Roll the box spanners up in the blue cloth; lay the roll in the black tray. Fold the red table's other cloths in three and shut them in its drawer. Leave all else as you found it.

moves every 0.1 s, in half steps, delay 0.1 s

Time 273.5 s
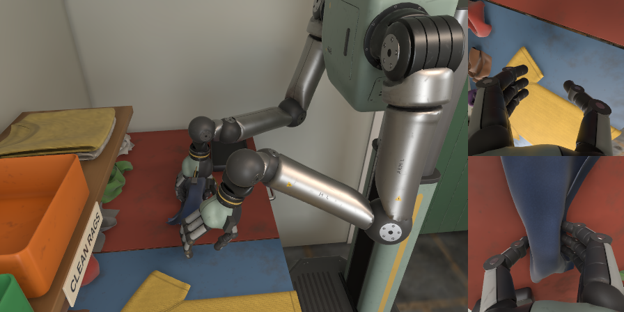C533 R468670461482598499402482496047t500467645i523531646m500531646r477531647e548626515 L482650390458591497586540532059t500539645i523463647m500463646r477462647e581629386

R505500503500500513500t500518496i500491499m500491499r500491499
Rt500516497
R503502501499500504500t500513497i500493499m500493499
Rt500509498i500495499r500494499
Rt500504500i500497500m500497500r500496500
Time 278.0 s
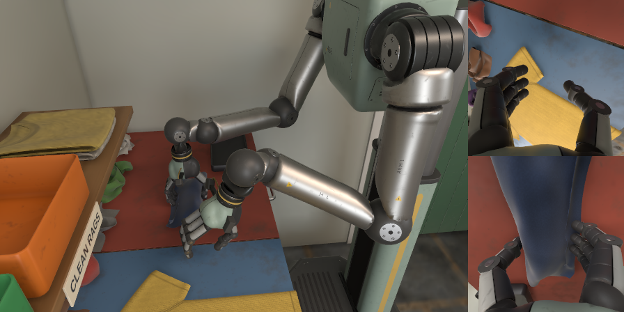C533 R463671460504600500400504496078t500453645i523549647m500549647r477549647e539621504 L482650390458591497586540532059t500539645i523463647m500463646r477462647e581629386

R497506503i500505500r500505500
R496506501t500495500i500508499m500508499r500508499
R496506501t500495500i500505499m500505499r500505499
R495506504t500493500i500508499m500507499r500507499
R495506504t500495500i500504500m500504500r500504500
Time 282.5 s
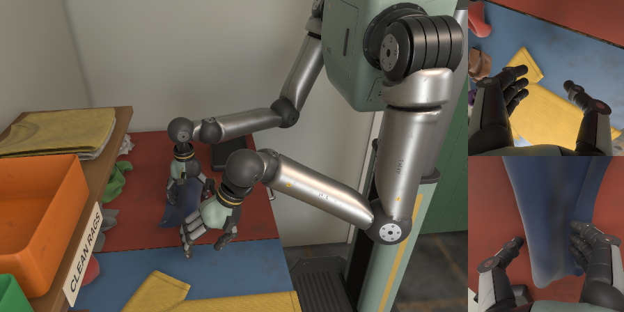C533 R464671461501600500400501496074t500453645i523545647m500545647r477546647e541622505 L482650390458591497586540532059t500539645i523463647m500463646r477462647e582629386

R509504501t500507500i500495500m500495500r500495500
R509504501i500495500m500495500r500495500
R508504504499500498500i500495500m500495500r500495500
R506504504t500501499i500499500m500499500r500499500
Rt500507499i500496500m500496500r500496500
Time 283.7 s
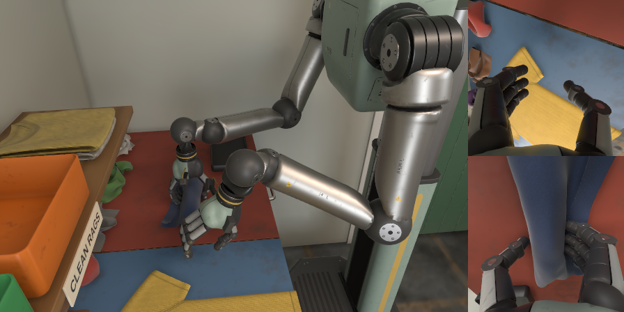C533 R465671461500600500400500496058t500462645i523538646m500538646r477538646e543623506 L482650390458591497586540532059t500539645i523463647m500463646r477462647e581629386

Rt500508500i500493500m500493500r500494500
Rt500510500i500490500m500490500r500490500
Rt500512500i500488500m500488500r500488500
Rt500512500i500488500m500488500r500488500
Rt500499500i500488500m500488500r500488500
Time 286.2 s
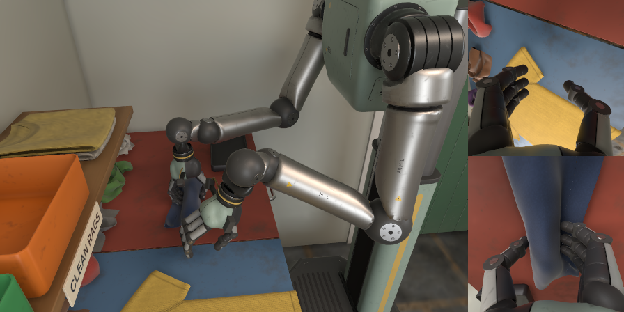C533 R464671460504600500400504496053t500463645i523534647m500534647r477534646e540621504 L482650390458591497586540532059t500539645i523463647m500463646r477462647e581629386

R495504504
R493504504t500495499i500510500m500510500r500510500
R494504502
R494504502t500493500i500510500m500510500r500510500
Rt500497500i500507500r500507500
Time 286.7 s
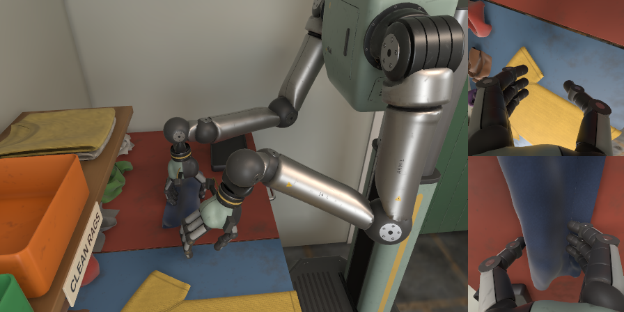C533 R463671460504600500400504496068t500457644i523543646m500543646r477543646e539621504 L482650390458591497586540532059t500539645i523463647m500463646r477462647e581629386

R497504503t500495501i500509500m500509500r500509500
R495504504501500497500t500498501
R494504502t500496500i500509499m500508499r500508499
R494504502t500496500i500506499
R494504502499500498500t500493500i500508499m500508499r500507499
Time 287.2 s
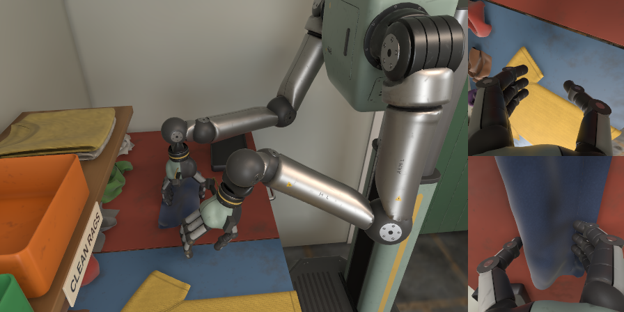C533 R461671460504600500400504496083t500452645i523552646m500552646r477553646e538620503 L482650390458591497586540532059t500539645i523463647m500463647r477462647e581629386

R494504502t500492500i500505500m500504500r500504500
R494502502t500494500i500506500m500506500r500505500
R495502504i500503501m500503501r500503501
R494502502t500497500i500505500m500505500r500505500
R494504502t500496500m500503500r500503500
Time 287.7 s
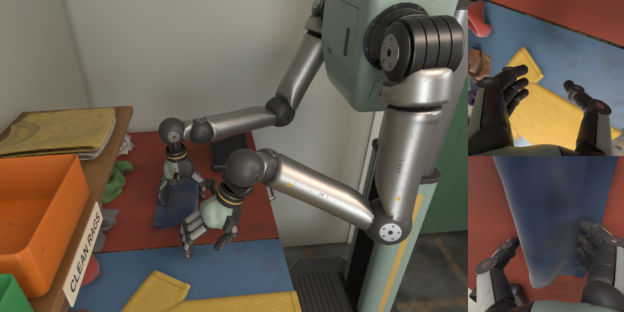C533 R459671460504600500400504496097t500444645i523559646m500559646r477559646e537619502 L482650390458591497586540532059t500539645i523463647m500463646r477462647e581629386

R494504502t500495500i500506500m500505500r500505500
R495504504t500495500i500504500m500504500r500503500
R495504504t500495500i500506500m500506500r500505500
R494502502t500495500m500503500r500503500
R494502502t500495500i500505500m500505500r500505500
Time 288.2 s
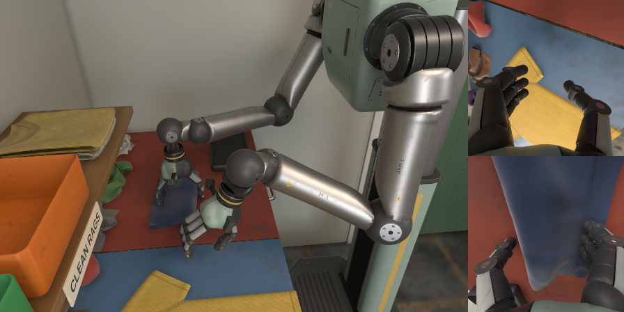C533 R458671460504600500400504496108t500439645i523565646m500565646r477565646e535618502 L482650390458591497586540532059t500539645i523463647m500463646r477462647e581629386

R494502502t500495500
R494502502t500496500i500504500m500504500r500504500
R495502504500500500500t500494500i500506500m500506500r500506500
R497502503t500493500i500508500m500508500r500507500
hold
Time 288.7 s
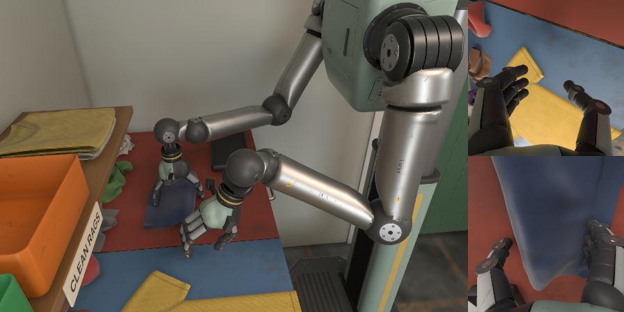C533 R456671460503600500400503496124t500431645i523573646m500573646r477573646e534617501 L482650390458591497586540532059t500539645i523463647m500463646r477462647e581629386

hold
hold
Ri500498500m500499500r500499501
Ri500497500m500498500r500498501
Ri500496500m500497500r500497501
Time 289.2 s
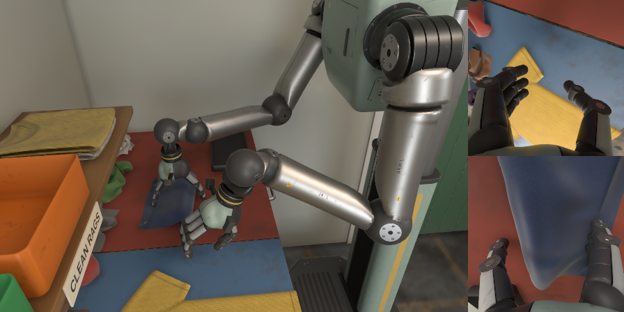C533 R456671460503600500400503496126t500426645i523577646m500577646r477577646e534617501 L482650390458591497586540532059t500539645i523463647m500463647r477462647e581629386

Ri500496501m500496501r500496501
Rm500496501r500496501
Ri500497501r500496501
Ri500497501m500496501r500496501
hold
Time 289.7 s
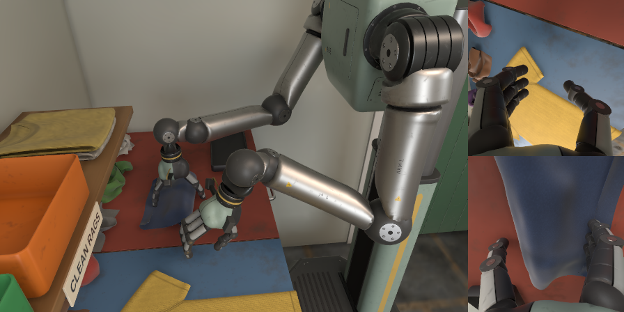C533 R455671460503600500400503496126t500426645i523573646m500573646r477573647e534617501 L482650390458591497586540532059t500539645i523463647m500463646r477462647e582629386

Rr500496500
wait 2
R503494503r500499500
R503486503499500496500t500502500i500498500m500497500r500498500
R503480501t500503501m500499501r500498501
R503478501501500496500t500509502i500496501m500496501r500495501
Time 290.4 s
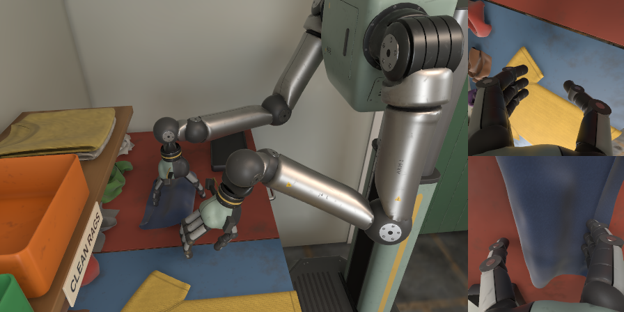C533 R456670460504600500400504496126t500427645i523571647m500570647r477570646e534617501 L482650390458591497586540532059t500539645i523463647m500463646r477462647e582629386

R503482503t500502500i500498500m500498500r500498500
R505486503t500503499i500496499m500497499r500497499
R505490503499500498500t500501499i500497500m500498499r500498500
R505492503t500502499i500496499m500497499r500496499
R506494500t500503500i500496500m500496500r500497500
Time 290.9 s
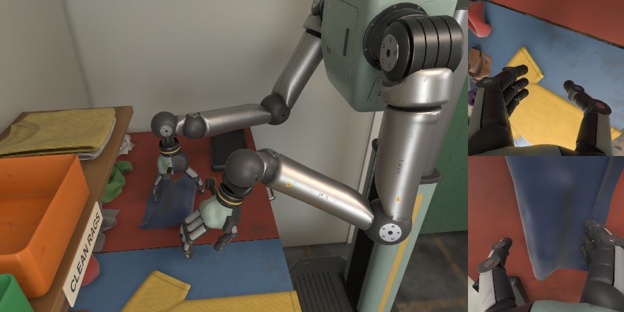C533 R456666461507600500400507496116t500432645i523566647m500566647r477565647e533617501 L482650390458591497586540532059t500539645i523463647m500463646r477462647e582629386

R507496502499500498500t500503500i500495500m500495500r500496500
R507494502t500503500i500496500m500495500r500497500
Rt500503500i500495500m500495500r500495500
R507494502501500497500t500503500i500495500m500495500
R507494502t500503499i500495500m500495500r500495500
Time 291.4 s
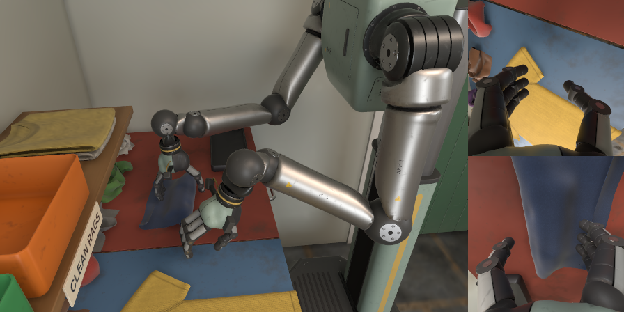C533 R458665460508600500400508496106t500436645i523560647m500560647r477560646e533617501 L482650390458591497586540532059t500539645i523463647m500463646r477462647e582629386

R505494503t500503499i500496500m500496500r500496500
R507496502t500505500i500495500m500495500r500495500
R507494502499500498500t500504500m500496500r500496500
R507494502t500505500i500495500m500495500r500495500
R504494501499500498500t500504500i500496500m500496500r500496500
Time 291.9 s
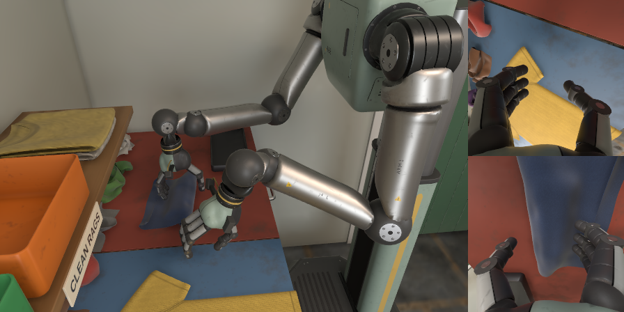C533 R459664461510600500401510496094t500441645i523553646m500553646r477553646e533617501 L482650390458591497586540532059t500539645i523463647m500463646r477462647e582629386

R507496502t500505500i500495500m500495500r500495500
R507496502499500498500t500504500i500496500m500496500r500496500
Rt500506500i500495500m500495500r500495500
R505500503501500497500i500496500m500496500r500496500
R507502502501500496500t500506500i500495500m500495500r500495500
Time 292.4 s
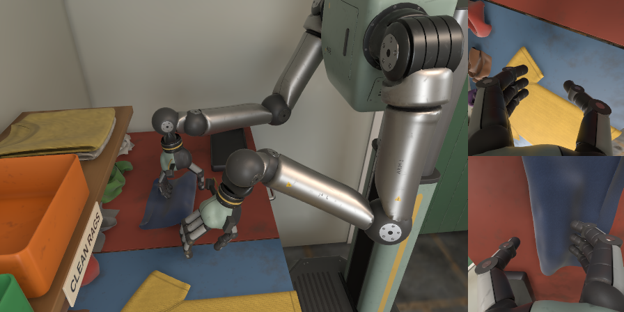C533 R460663461511599500401511496082t500447645i523547646m500547646r477547646e534617501 L482650390458591497586540532059t500539645i523463647m500463646r477462647e582629386

R506502500i500496500m500496500r500496500
R504502501499500496500t500505500i500495500m500495500r500495500
R505504503i500496500m500496500r500496500
R507506502501500496500t500505500i500495500m500495500r500495500
R507512502501500496500
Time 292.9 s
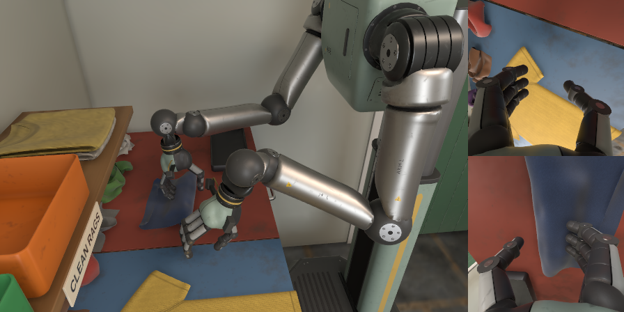C533 R461665461515599500401515496069t500454645i523540646m500540646r477540646e533616500 L482650390458591497586540532059t500539645i523463647m500463646r477462647e582629386

R504512501500500494500t500505500
R504508501t500505500
R503502501t500505500e490494501
Ri500498500m500498500r500498500e489494504
R503506503499500498500t500501500i500500501m500499500r500500501
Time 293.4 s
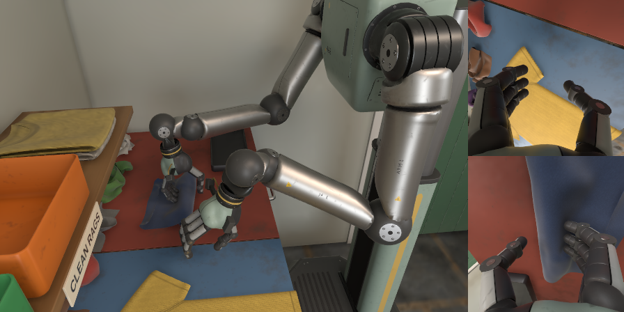C533 R462667460518598500402518496060t500459645i523537646m500537646r477538646e532616500 L482650390458591497586540532059t500539645i523463647m500463646r477462647e582629386

R503516503500500494500t500501500i500499500r500500501
R504516501t500508499i500496500m500496500r500496500
Rt500502500i500499500m500499500r500498500
Rm500500501
hold
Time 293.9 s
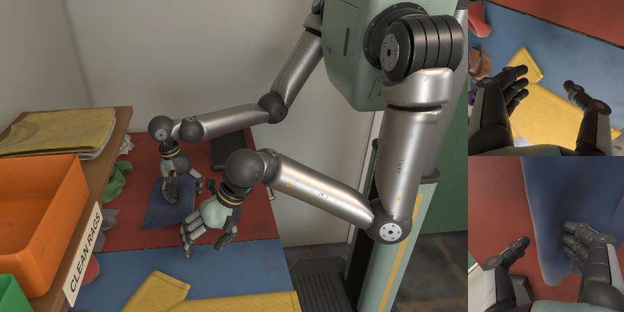C533 R462668460520598500402520496053t500464645i523536646m500535646r477536647e531615499 L482650390458591497586540532059t500539645i523463647m500463646r477462647e582629387

hold
Rm500502501
R506508504501500496500t500502500i500498500m500498500r500498500
R506510504t500503500
R505510503501500496500t500501500i500499500m500499500r500499500
